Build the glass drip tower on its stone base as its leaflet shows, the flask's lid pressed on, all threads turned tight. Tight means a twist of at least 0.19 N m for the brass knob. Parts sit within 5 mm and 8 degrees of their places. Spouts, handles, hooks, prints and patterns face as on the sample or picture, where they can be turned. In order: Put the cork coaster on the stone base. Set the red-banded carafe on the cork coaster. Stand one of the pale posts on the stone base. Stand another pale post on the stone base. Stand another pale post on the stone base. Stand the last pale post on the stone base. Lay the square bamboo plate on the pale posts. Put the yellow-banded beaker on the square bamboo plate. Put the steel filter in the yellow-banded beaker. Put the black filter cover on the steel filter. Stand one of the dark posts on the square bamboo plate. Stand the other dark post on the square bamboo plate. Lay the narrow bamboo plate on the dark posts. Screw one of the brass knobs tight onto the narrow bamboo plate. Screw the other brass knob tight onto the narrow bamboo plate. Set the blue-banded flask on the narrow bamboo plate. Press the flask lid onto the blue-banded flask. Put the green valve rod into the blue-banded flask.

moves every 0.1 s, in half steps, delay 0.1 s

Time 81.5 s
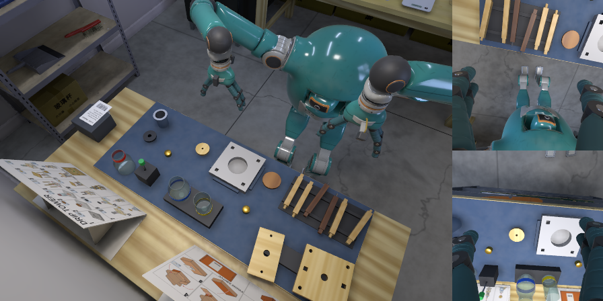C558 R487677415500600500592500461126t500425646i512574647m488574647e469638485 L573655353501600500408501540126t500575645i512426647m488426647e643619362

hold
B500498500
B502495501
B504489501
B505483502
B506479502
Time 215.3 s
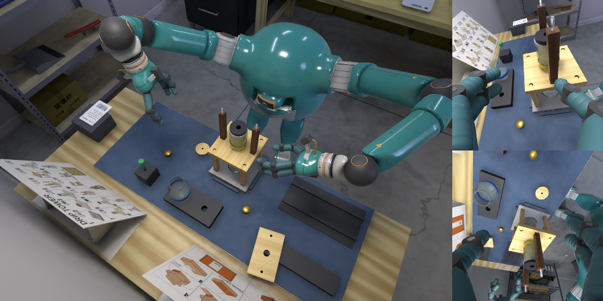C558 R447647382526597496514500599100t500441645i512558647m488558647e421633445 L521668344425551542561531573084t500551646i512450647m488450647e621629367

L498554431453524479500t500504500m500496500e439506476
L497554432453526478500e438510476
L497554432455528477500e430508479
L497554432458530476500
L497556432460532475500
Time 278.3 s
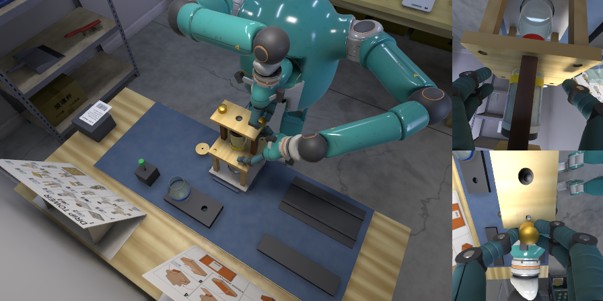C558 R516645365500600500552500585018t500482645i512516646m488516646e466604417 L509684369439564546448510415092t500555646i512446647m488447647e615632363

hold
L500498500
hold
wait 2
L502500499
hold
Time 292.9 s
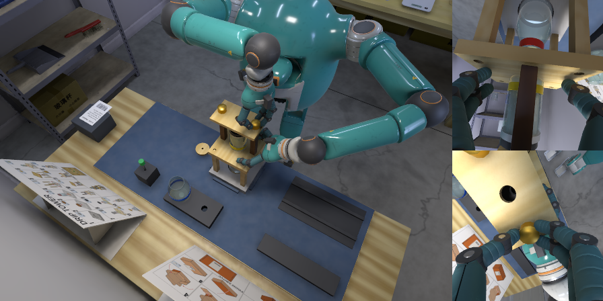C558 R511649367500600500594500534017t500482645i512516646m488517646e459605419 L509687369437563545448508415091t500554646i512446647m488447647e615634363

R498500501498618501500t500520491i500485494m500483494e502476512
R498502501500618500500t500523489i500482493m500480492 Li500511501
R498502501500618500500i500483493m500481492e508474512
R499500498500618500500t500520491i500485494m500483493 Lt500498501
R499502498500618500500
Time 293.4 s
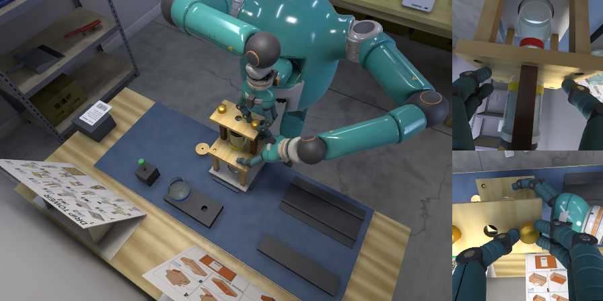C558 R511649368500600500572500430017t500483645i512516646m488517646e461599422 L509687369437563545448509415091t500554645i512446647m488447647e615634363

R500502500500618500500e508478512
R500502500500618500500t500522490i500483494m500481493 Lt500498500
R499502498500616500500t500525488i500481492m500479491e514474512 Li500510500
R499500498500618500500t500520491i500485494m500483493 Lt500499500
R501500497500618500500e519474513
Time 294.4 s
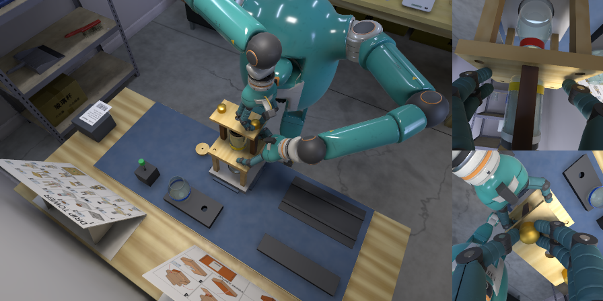C558 R512649367500600501401500487017t500483645i512516646m488517646e470586428 L509687369437563545448508415091t500555646i512447646m488447647e615634363

R499502496500616500500t500525487i500481492m500479491e530476513 Le500504500
R497502497500618500500t500520491i500485494m500483493 Li500508501
R497500497498610501500
R497500497500572500500
R497502497500530500500e514492504
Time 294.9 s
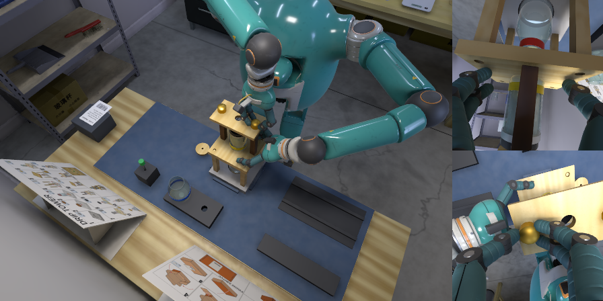C558 R511649367501600500433500574017t500482645i512516646m488517646e476581431 L509687369437563545448508415091t500555645i512447646m488447647e615634363

Lt500500501
hold
Li500507501
hold
R499500498t500516494i500488496m500487496 Lt500500499
Rt500505498i500496499m500495499 Li500507502
Rt500499500i500501500m500501500
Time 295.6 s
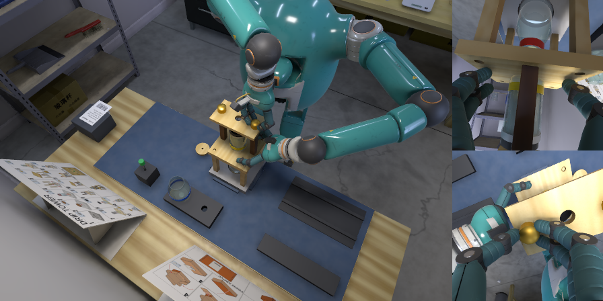C558 R511649367500600500435500576018t500482645i512516646m488518646e477580432 L509687369437563545448508415091t500554645i512447646m488447647e615634363

Rt500498500i500502500m500502500 Lt500501500i500506502
Rt500497500i500503500m500503500
Rt500497500i500504500m500504500 Li500506501
Rt500493500i500508500m500507500
Rt500495500
Rm500504500
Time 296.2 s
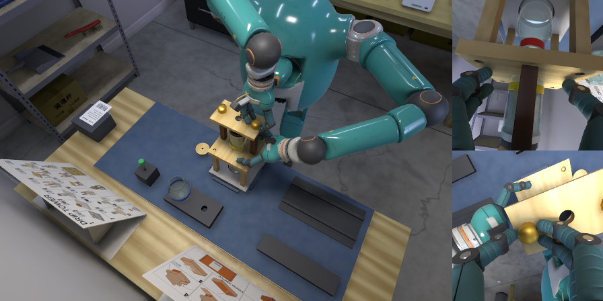C558 R511649367500600500435500576031t500475645i512523646m488524647e477580432 L509687369437563546447509415091t500555645i512447647m488447647e615634363

Li500505500
R499502498500492500500 Lt500502500
R499500498500454500500
R502500499503412501500
R500500500503394501500e477520487 Li500504501
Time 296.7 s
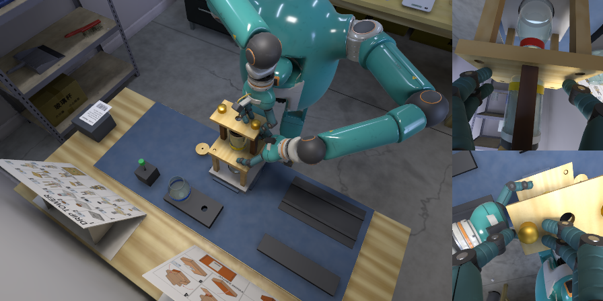C558 R512649367500600500419500558035t500474645i512526646m488526647e474582430 L509687369437563545448509415091t500555645i512447647m488447647e615634363

R499500498500392500500 Lt500502501
R500500500500390500500
R500504500502390499500t500499500e477522488
R497502499502390499500 Li500504501
R497502499500390500500 Li500503501
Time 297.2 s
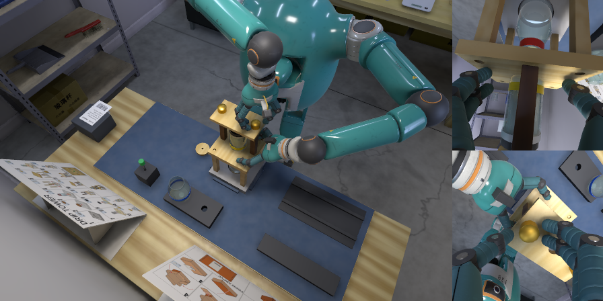C558 R512649367500600500409500460036t500473645i512526646m488526647e468588427 L509687369437563545448508415091t500555646i512447647m488447647e615634363

R498500501500390500500e480520492
R497502499502390499500 Lt500503499
R497500499502390499500e487518492 Li500503500
R497504497500392500500
R497500499500390500500 Lt500504499
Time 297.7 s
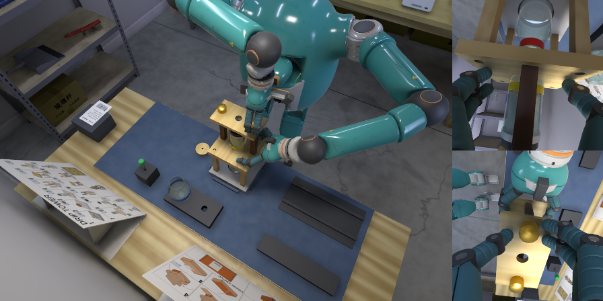C558 R511649368500600500490500401036t500473645i512526646m488526647e463594424 L509687369437563545448508415091t500554646i512447647m488447647e615634363

R497500497500390500500
R497502497500390500500e491520490 Li500502501
R499502496501390502500
R499500496501390502500
R499504496502390499500e496520489
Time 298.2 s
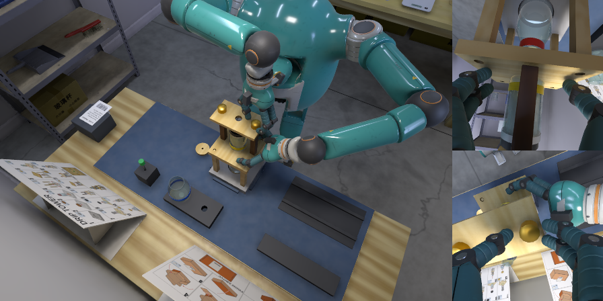C558 R511649368500600500581500441036t500473645i512526646m488526647e460601421 L509687369437563545448508415092t500555645i512447646m488447647e615634363

R499502496502390499500 Lt500503500
R499500496500390500500 Li500502501
R501502496500390500500e497520490
R501502496500390500500 Li500501501
R501502497501390502500 Lt500503501
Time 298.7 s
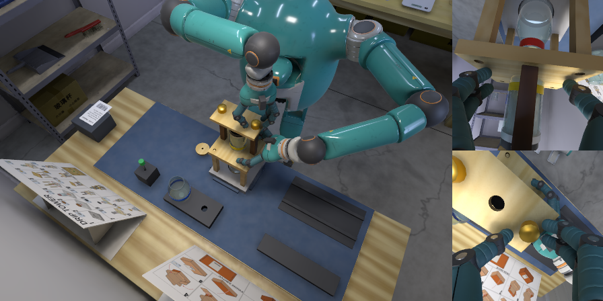C558 R511649367500600500591500541036t500473645i512526646m488526647e459606418 L509687369437563545448508415092t500555645i512447646m488447647e615634363

R501502497500390500500e501514491
R501502496500390500500
R501500497500390500500 Lt500504500
R501502497500390500500e502514493
R501502497500390500500
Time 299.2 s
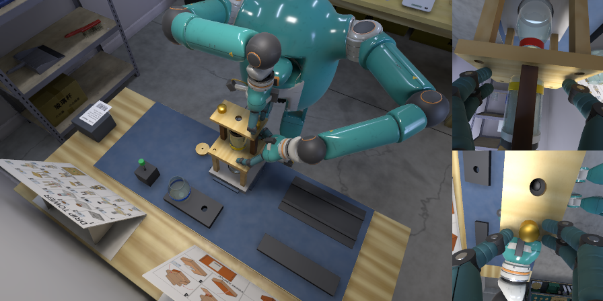C558 R511649367500600500510500599036t500473645i512526646m488526647e459611416 L509687369437563545448508415091t500555646i512447647m488447647e615634363

R501500497500390500500 Lt500504499
R500502500500398500500 Li500501501
R499500498500436500500e499504498
R499502498 Li500500501
hold
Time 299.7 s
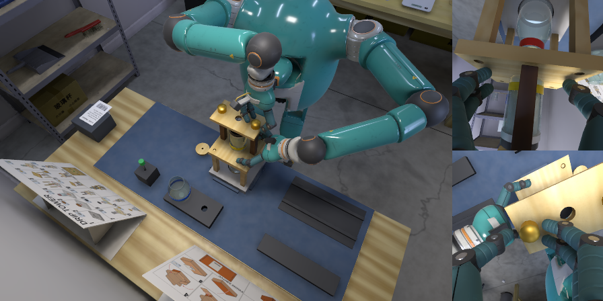C558 R512649367500600500435500576036t500473645i512526646m488526647e460613415 L508687369437563545448508415092t500555646i512446647m488447647e615634363

R497500499500500500500
hold
R499502498
R499502498
R497504499t500503500i500496500m500496500
Rt500504500m500495500
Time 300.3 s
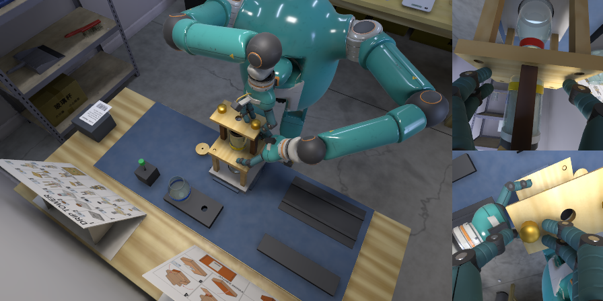C558 R511649367500600500435500576036t500473645i512526646m488526647e459614415 L509687369437563545448508415092t500555646i512446647m488447647e615634363

Rt500504500i500496500m500495500 Li500499500
Rt500504500i500496500m500495500
Rt500504500i500496500m500495500
Rt500504500i500496500m500495500
Rt500504500i500496500m500495500
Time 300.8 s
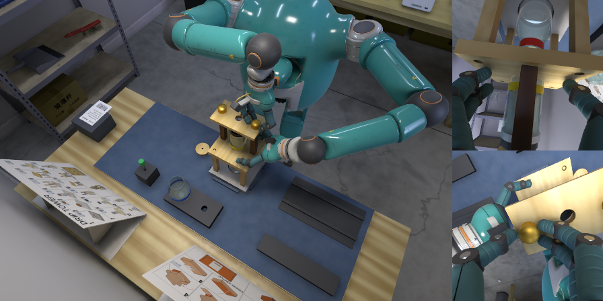C558 R511649367500600500435500576024t500479645i512520646m488519647e459614415 L508687369437563545448508415092t500555646i512446647m488447647e615634363

Rt500499500i500496500m500499500
Ri500496500
Rt500505498i500497499m500495498
Rt500519493i500489496m500486495
Rt500524490i500484493m500481492
R499500498500508500500m500482493
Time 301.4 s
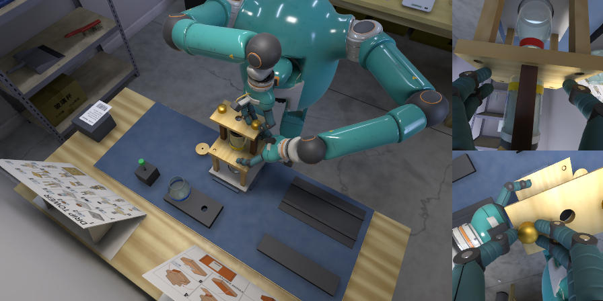C558 R511649367500600500435500576018t500481645i512516646m488517646e459614415 L508687369437563545448508415092t500555646i512446647m488447647e615634363

R497500497500550500500i500484493 Lt500504499i500499500
R497500497500594500500t500520491m500482493e500486506
R497500497500614500500i500484494
R497500499500618500500e499482509
R497500499500616500500
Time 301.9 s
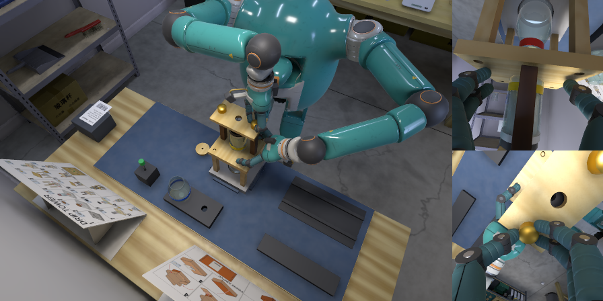C558 R511649367500600500500500600017t500482645i512516646m488516646e459610417 L508687369437563545448508415093t500556645i512446646m488447647e615634363

R497500499500618500500t500522490i500483493m500481492e499482509
R497500499500618500500t500521491i500484494 Lt500502501
R498500501498618501500t500522490i500483493e499480511
R498500501498618501500t500525488i500481492m500478491
R498500501499618498500t500522490i500483493m500481492e498478513 Lt500502500
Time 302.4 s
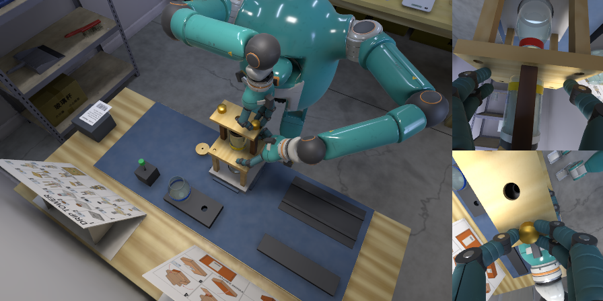C558 R511649367499600500590501544017t500482645i512516646m488516646e459606419 L508687369437563545448508415093t500556646i512446646m488447647e615634363

R498500501499616498500t500524488i500481492m500478491
R498500501500616500500t500527486i500479490m500476489e506476511
R498500501500618500500t500522490i500483493m500480492
R498500501500618500500m500481492 Lt500502500i500500501
R500502500500618500500t500524488i500481492m500478491e510476511
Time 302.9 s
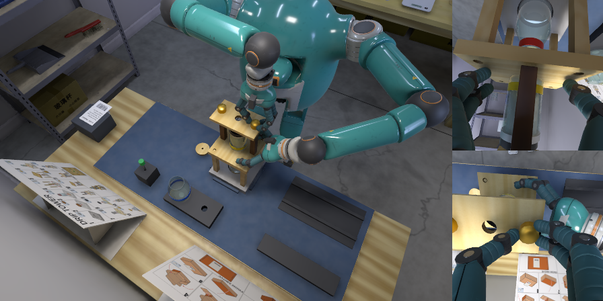C558 R511649368500600500579500439017t500482645i512516646m488516646e460600422 L508687369437563545448508415093t500556646i512446646m488447647e615634363

R500502500500618500500t500527486i500479491m500476489 Lt500501500
R500502500500618500500t500528485i500478490m500475488e513474513
R499502498500618500500 Lt500501499
R499502498500618500500e516474511
R499502498500616500500
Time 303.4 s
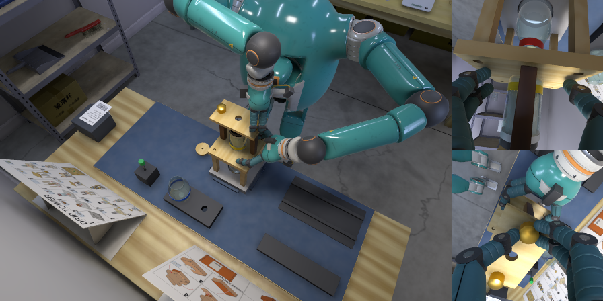C558 R511649368500600500480500402017t500482644i512516646m488516646e464593425 L508687369437563545448508415093t500556645i512446647m488447647e615634363

R499500498500602500500 Lt500501500
R499500498500586500500e512482511
R499502498500580500500
R499502498500574500500
R497500499500556500500e513486506
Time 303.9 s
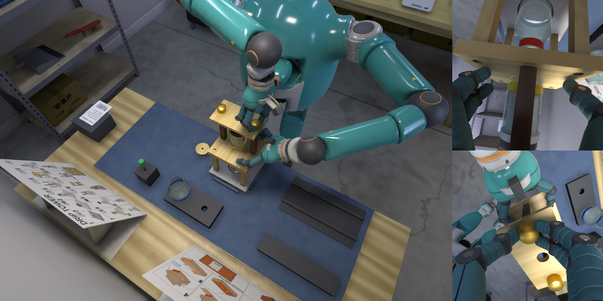C558 R512649368500600500412500453017t500482644i512516646m488516646e468588427 L508687369437563545448508415093t500556645i512445647m488447647e615635363

R497500499500536500500 Li500501501
R499502498500494500500 L499500498500500500500t500501501
R499502498
L497502499t500500501
Li500500499
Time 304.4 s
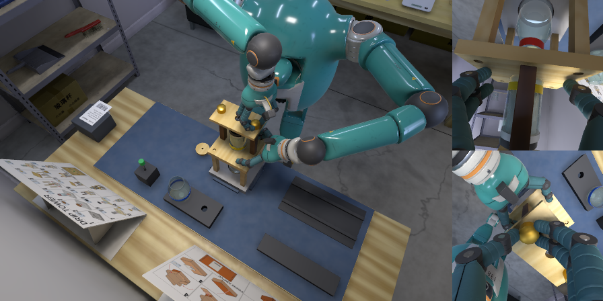C558 R511649367500600500406500465017t500482644i512516646m488516646e468588427 L508687369437563545448509415093t500556646i512446647m488447647e615634363

hold
R500500500500502500500
R500502500500514500500 L500510500
R500502500500528500500 L500516500t500499499
R500500500500536500500t500523489i500482493m500478491 L500518500
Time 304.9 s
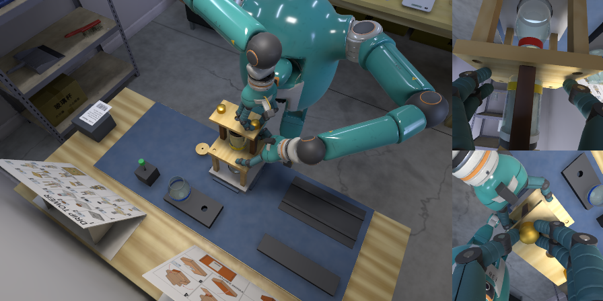C558 R511649367500600500404500472017t500482644i512516646m488516646e469587428 L508687369437563545448508415093t500556646i512446646m488447647e615635363

R499500498500536500500t500522490i500483493m500479491
R499502498502522499500t500525488i500480492m500477490 Li500501501
R499502498502508499500t500528485i500478490m500474488
Li500502501
hold
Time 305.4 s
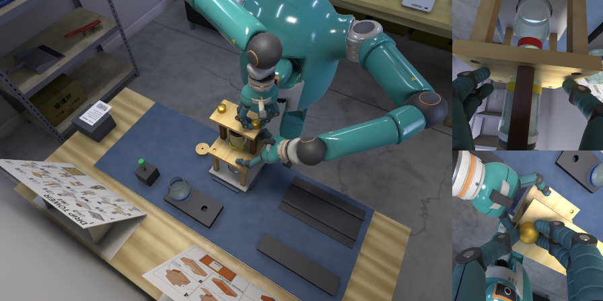C558 R512649367500600501400500492017t500482644i512516646m488516646e470587428 L508687369436562545448508415092t500555645i512445646m488447647e615635363

R498500501500502500500
R498500501500512500500 Li500503501
R499500498500522500500
R499500498500528500500
R499500498499528498500 Lt500501501i500503502
R499500498499528498500e509490508
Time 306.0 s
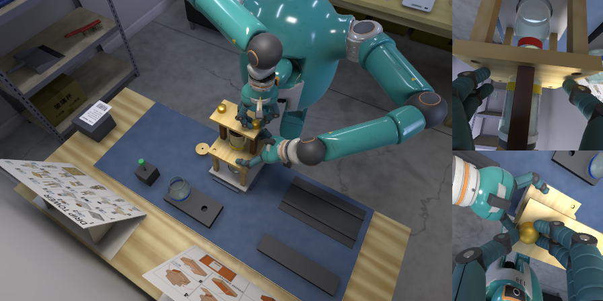C558 R512649367500600501400500509017t500482644i512516646m488516646e470586429 L508687369436562545447508415092t500555645i512445646m488447647e615635363

R497500499500528500500 Li500504502
R499500498500518500500
L501518502
L501518502
hold
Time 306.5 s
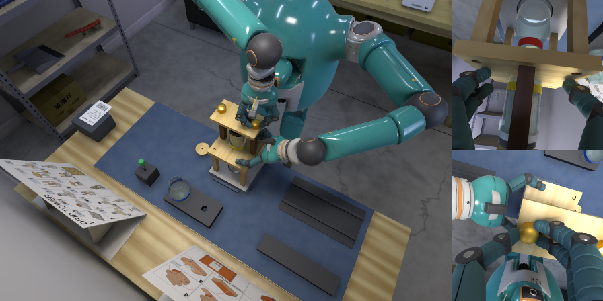C558 R512649367500600500403500523017t500482644i512515646m488516646e472584429 L508687369437562546447508415092t500555646i512446647m488447647e615635362

R499500498500504500500
R497500499500516500500 Li500503500
R497500497500530500500 Lt500500499
R497500497500524500500
R499500498
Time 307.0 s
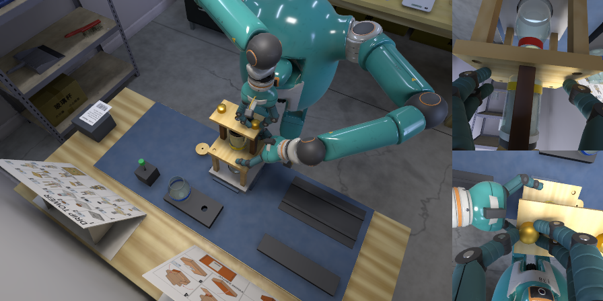C558 R511649367500600500407500537017t500482644i512515645m488517646e472584430 L508687369437562546447508415093t500556645i512446646m488447647e615635362

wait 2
Rt500516493i500488495m500485494
Rt500502500i500499500m500498500
Rt500499500i500501500m500501500 Lt500499501
Rt500498500i500503500m500502500
Rt500497500i500504500m500503500
Rt500494500i500508500m500508500
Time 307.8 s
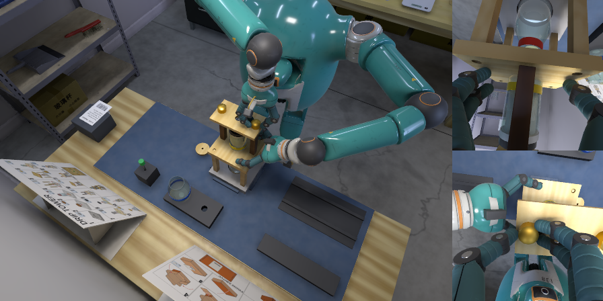C558 R512649367500600500407500537023t500479645i512518646m488519647e472584430 L508687369436562545448508415092t500555645i512446646m488447647e615635362

Rt500493500i500509501
Rt500495500i500506500 Li500504501
Rt500498500i500503500
Ri500501500
R496498493
R491490484
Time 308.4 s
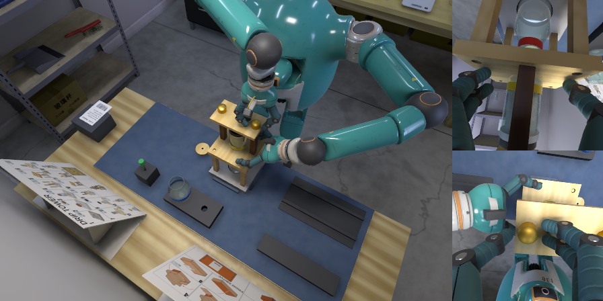C558 R511649367500600500407500538037t500472645i512526646m488527647e472584429 L508687369436562545448508415092t500555646i512446646m488447647e615635362

R479486469
R463486451
R445498442500498500500t500492500i500508500m500507499 L507502496499502496500
R431520445t500486500i500514500m500513499e493534473 L525468486494504496500
R423540451500498500500 L538434475487506494500t500503500i500498501m500495500
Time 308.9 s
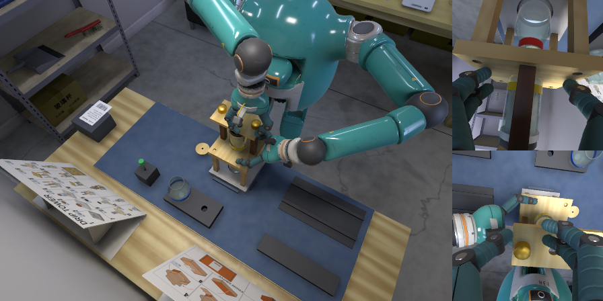C558 R502647356501600500407500537043t500469645i512529646m488529647e472591423 L510686368438564546447509416091t500555646i512448647m488447647e617633363

R424548462500496500500m500508500 L543418471481510487500i500494500
R421560471500496500500t500497500 L544426467477514482500m500496500
R419560478500496500500 L542428461477518482500t500502500i500496499
R419562484m500501500 L538430454477518482500
R421564490500498500500 L529432448477518482500
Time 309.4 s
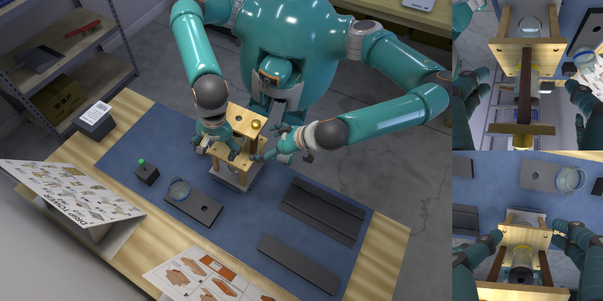C558 R480661347501600501406501534063t500459645i512539646m488539647e463602419 L522665358452579538437500422099t500559646i512443647m488442647e617618367

R423566496500496500500e464530499 L520432445477518482500
R425570497498496501500 L515430443479520482500
R430572498500496500500 L512432441481520481500
R429574496500496500500 L510434440481520479500
R436572498 L508440441481518481500
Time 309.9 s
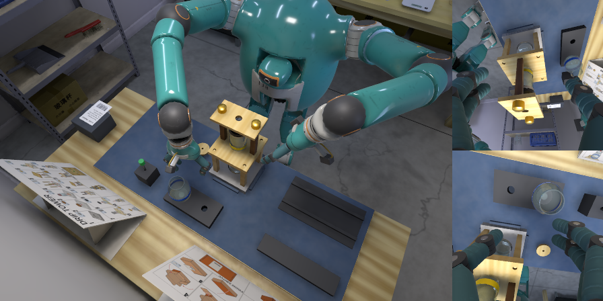C558 R459680345501600501405501531064t500459645i512539646m488540646e453613418 L528646342473592528424498435100t500559646i512442647m488442647e600608368

R447562498500498500500 L508450447484516484500
R464544499 L507466462489510487500
R483522499 L503486482496504493500
R496506499
hold
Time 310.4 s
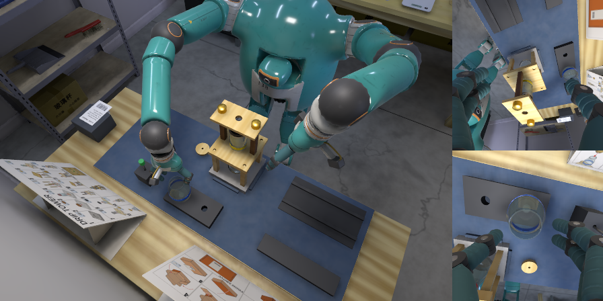C558 R449692345501600501404501530064t500459645i512539646m488540646e449620418 L529636332486597521418501443100t500559646i512442647m488442647e585604371

hold
hold
hold
L497502499
R503500501
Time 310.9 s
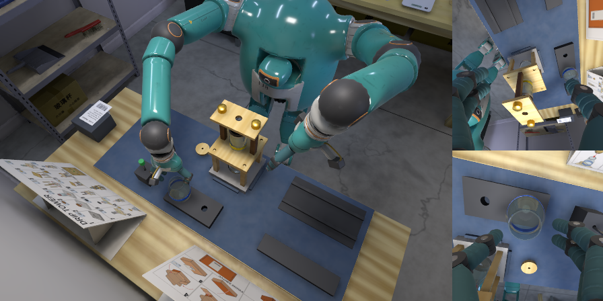C558 R449692345501600501404501530064t500459645i512539646m488540646e450620418 L529636332486597521418501443100t500559646i512442647m488442647e585604371

hold
hold
hold
R501522497498498501500
R504540494e506512492
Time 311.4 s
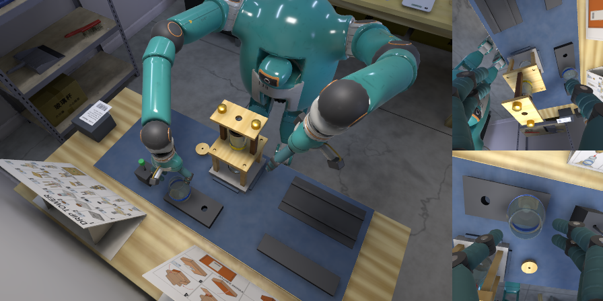C558 R449693345501600500404501529064t500459645i512539646m488540646e449620418 L529636332486597521418501443100t500559646i512442647m488442647e585605371

R505538496498498501500e506512492
R501526497
R500512500500500500500
hold
hold
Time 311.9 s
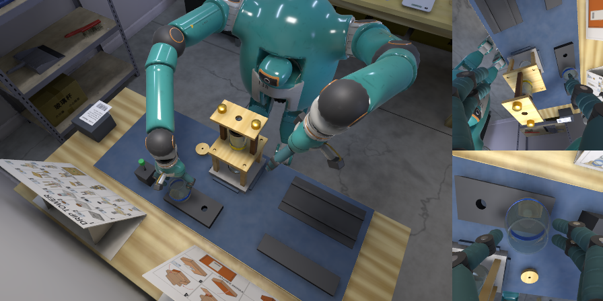C558 R450699344501600500404501528064t500459645i512539646m488540646e450623417 L529637332486597521418501443100t500559646i512442647m488442647e585605371

R500500500t500504500i500496500m500496500
Rt500505500i500495500m500495500
Rt500505500m500495500
Rt500505500i500495500m500495500
Rt500505500i500495500m500495500
Rt500505500i500495500m500495500
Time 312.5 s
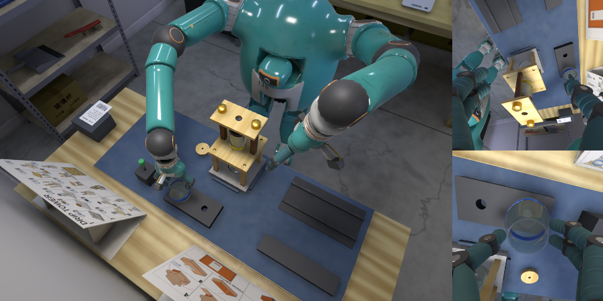C558 R450700344501600499404501528053t500465645i512534646m488534647e450623417 L529637332486597521418501443100t500559646i512442647m488442647e585605371

Rt500505500i500495500m500495500
Rt500505500i500495500m500495500
Rt500499500i500500501m500495500
Rt500508498i500494499m500494499
Rt500518495i500487497m500488497
Rt500526492i500482495m500483495
R500498500t500524492m500483495
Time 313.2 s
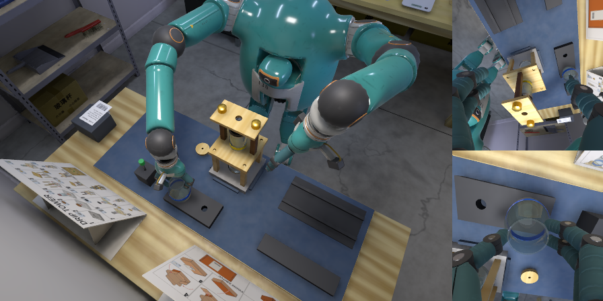C558 R450700344501600499404501528042t500470645i512529646m488529647e450623417 L529637332486597521418501443100t500559646i512442647m488442647e585605371

R500486500t500525492i500481495m500481495
R502468499t500524492
R507442502
R510422505
R518408511
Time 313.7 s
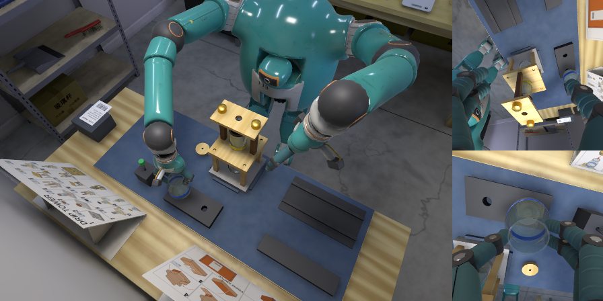C558 R451688345500600499404501528041t500470645i512529646m488529647e450617419 L529637332486597521418501443100t500559646i512442647m488442647e585604371

R526406517e509440520
R530404520e513438521
R534406520
R539406523
R540412525
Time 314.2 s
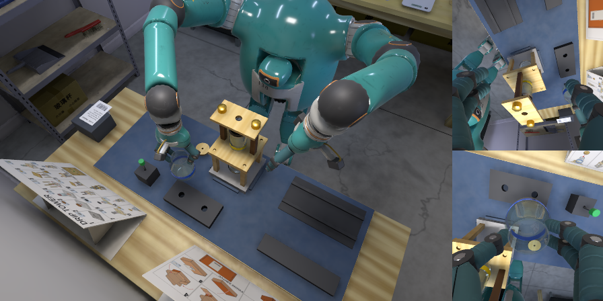C558 R460662350500600499404501528041t500470645i512529646m488529647e453601425 L529637332486597521418501443100t500559646i512442647m488442647e585605371

R540412525
R540412525e525454519
R542410524501500502500
R544412526
R547414527
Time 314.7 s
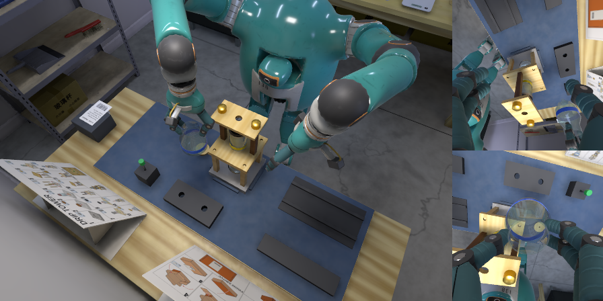C558 R471637358499600499404500528041t500470645i512529646m488529647e459589431 L529637332486597521418501443100t500559646i512442647m488442647e585605371

R547416529
R555422533e533466517
R562434536e535464522
R575462543e525466525
R580490545502502499500e508478525
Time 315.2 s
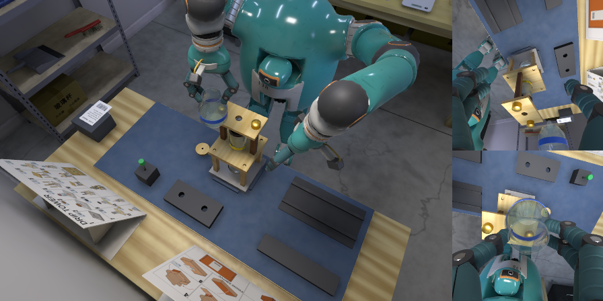C558 R488619368499600499404499528041t500470645i512529646m488529647e467580436 L529637332486597521418501443100t500559646i512442647m488442647e585605371

R571514542e497488516
R555522533e494492515
R531516517e497496509
R510506505e496502501
Re498502501
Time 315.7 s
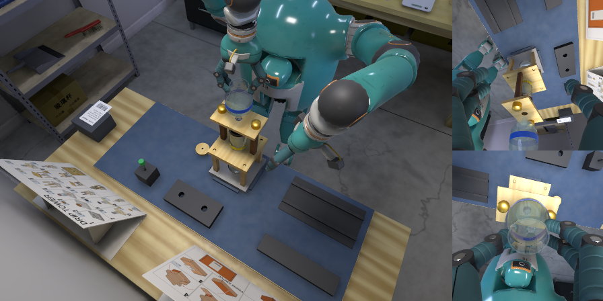C558 R500622375499600500404499529041t500470645i512529646m488529647e466578439 L529637332486597521418501443100t500559646i512442647m488442647e585605371

hold
hold
hold
hold
R500506500
